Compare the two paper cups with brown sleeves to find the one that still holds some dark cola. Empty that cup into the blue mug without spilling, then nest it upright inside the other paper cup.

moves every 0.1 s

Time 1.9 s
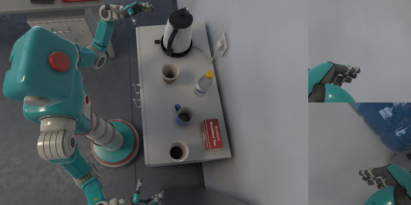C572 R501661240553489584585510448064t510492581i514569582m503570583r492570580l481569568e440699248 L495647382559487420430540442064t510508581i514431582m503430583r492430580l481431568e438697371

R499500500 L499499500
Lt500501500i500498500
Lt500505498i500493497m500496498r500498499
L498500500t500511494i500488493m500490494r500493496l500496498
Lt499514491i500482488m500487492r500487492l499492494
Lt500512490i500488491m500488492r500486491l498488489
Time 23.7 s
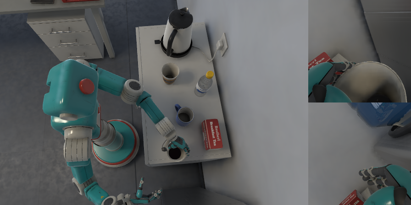C572 R501695239553489584585510448064t510492581i514569582m503570583r492570580l481569568e429729241 L529728270487588455402495519064t512522574i515421577m503423578r492428579l481430567e480699330

hold
L498501501t496497501m500499499
L498500501
Le501496500
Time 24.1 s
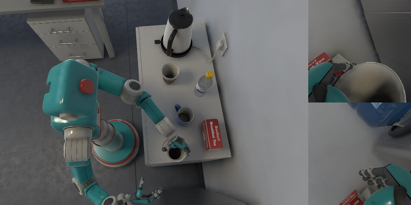C572 R501695239553489584585510448064t510492581i514569582m503570583r492570580l481569568e430729241 L529728270487588455402495519064t512519575i515422578m503422577r492429580l481431567e480699330

hold
L498499502
hold
Lt498498501i499508503e501495500
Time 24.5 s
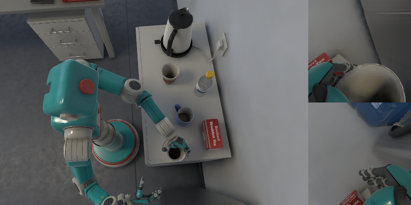C572 R501695239553489584585510448064t510492581i514569582m503570583r492570580l481569568e430729241 L529728270487588455402495519064t510519575i515424579m503421577r492429580l481431567e481698330

hold
L498499502
hold
Lt499497501
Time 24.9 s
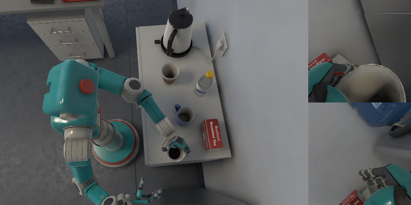C572 R501695239553489584585510448064t510492581i514569582m503570583r492570580l481569568e429729241 L529728270487588455402495519064t510518575i515425580m503421577r492429580l481431567e481696331

hold
hold
Le501496499
hold
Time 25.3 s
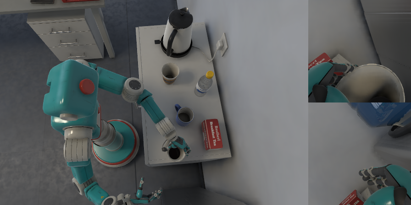C572 R501695239553489584585510448064t510492581i514569582m503570583r492570580l481569568e429729241 L529728270487588455402495519064t510517576i515425580m503421577r492429580l481431567e481696331

L498498502
hold
hold
hold
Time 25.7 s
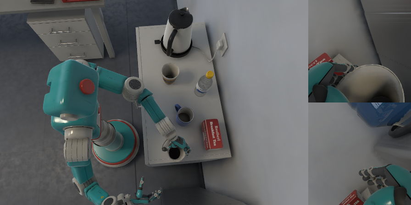C572 R501695239553489584585510448064t510492581i514569582m503570583r492570580l481569568e430729241 L529728270487588455402495519064t510517576i514426580m503421577r492429580l481431567e481695332

hold
Lt499498501i500505502e501495498
L498498501
hold
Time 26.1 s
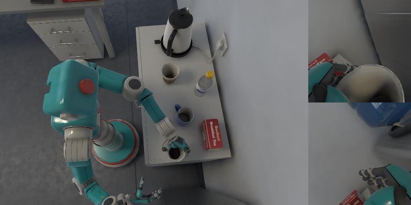C572 R501695239553489584585510448064t510492581i514569582m503570583r492570580l481569568e429729241 L529727270487588455402495519064t509516576i515426580m503421577r492429580l481431567e482694332

Lt500497501
Lt501496502m500501500e500496499
Lt501495502i499506502
Lt501494502
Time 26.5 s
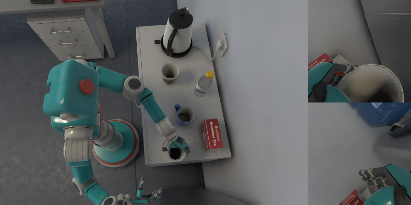C572 R501695239553489584585510448064t510492581i514569582m503570583r492570580l481569568e429729241 L529727270487588455402495519064t510515577i515425580m503422577r492429580l481431567e482693332

Lt500487505i499512504m500507504r500505500l500504502
hold
Lt500486505i499514504
Lt501484505i500511503m500503501
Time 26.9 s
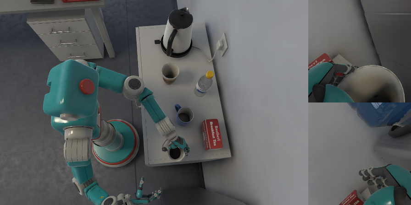C572 R501695239553489584585510448064t510492581i514569582m503570583r492570580l481569568e429729241 L529727270487588455402495519064t510516577i514428581m503428580r492433580l481434569e482693332

L497497501
L497495501
L498493502t500487503r500504501
L498492502
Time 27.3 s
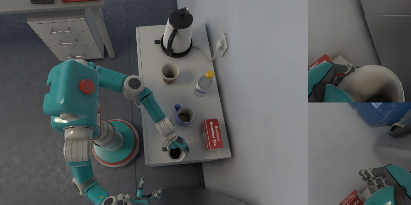C572 R501695239553489584585510448064t510492581i514569582m503570583r492570580l481569568e429729241 L529726270487588455402495519064t510514579i515428581m503429581r492434580l481435569e482692332

L498489502
L498487501
L497491501t499489503r500504501
hold
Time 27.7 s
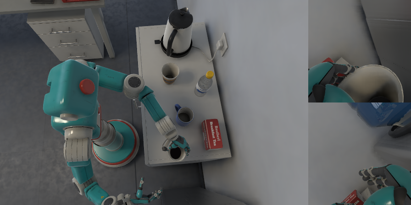C572 R501695239553489584585510448064t510492581i514569582m503570583r492570580l481569568e429729241 L529722270487588455402495519064t511513579i515428581m503429581r492435581l481435569e483690332

L498499502t498490502
hold
L498498502
L499492503
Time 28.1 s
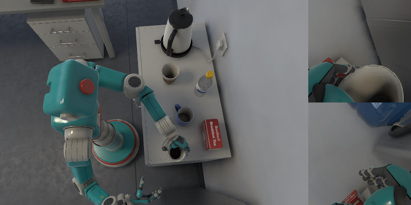C572 R501695239553489584585510448064t510492581i514569582m503570583r492570580l481569568e429729241 L529722270487588455402495519064t510513579i515429581m503429581r492435581l481435569e483690333

L500484505500499499500e502488501
L501477508500498497500t499491502i499510502e502483507
L502471511499497496500
L504466516499496497500
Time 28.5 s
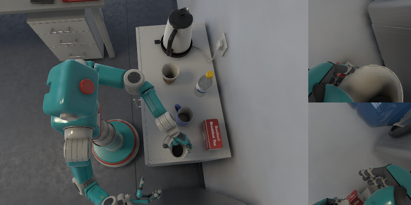C572 R501695239553489584585510448064t510492581i514569582m503570583r492570580l481569568e429729241 L530713272491588454401498516064t510513579i514429581m503429581r492435581l481435569e484684336

L507465521499496498500
L511471528501495497500
L514477534502495495500t499492502i500510502
L516482537503495493500
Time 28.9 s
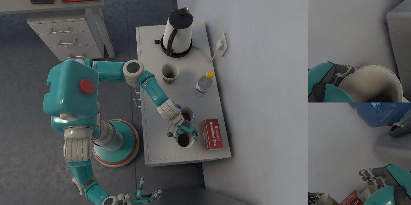C572 R501695239553489584585510448064t510492581i514569582m503570583r492570580l481569568e429729241 L536700283498589454400503509064t510513579i514429581m503429581r491435581l481435569e484678343

L516487538504495492500
L516491539505495491500
L516493539505495490500
L516497539506495489500
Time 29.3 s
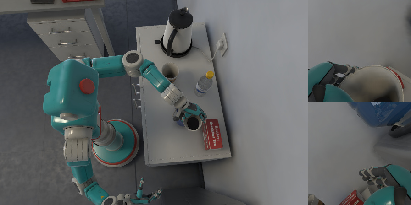C572 R501695239553489584585510448064t510492581i514569582m503570583r492570580l481569568e429729241 L544696299513591461401516503064t510513579i514429582m503429581r492435581l481435569e484677352

L516500538507495488500t499493502
L515504536508496488500
L514506533508496488500
L511508528507497489500
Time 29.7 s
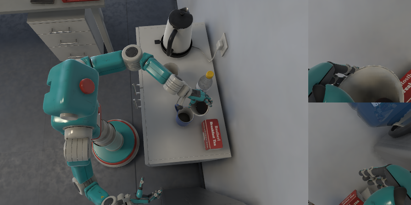C572 R501695239553489584585510448064t510492581i514569582m503570583r492570580l481569568e429729241 L552698315532591472405533499064t510514579i514429582m503429581r492436581l481435569e483679359

L508507522506498491500
L505505516505498493500
L503504511503499495500
hold
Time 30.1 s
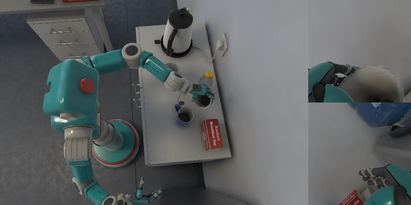C572 R501695239553489584585510448064t510492581i514569582m503570583r492570580l481569568e429729241 L556700322542588479410543499064t510514579i514430582m503429581r492436581l481435569e482682362

L499500502
hold
hold
L497502500502499497500
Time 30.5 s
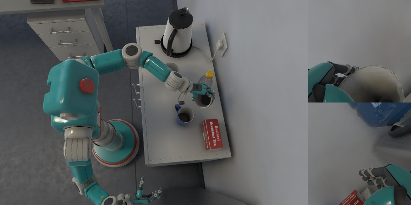C572 R501695239553489584585510448064t510492581i514569582m503570583r492570580l481569568e429729241 L556701322542588479410543499064t510514579i514430582m503429581r492436581l481435569e482682363

L496504500504499495500
L494507499505500493500
L493510497506500491500e499508502
L492512496507500489500e499509502
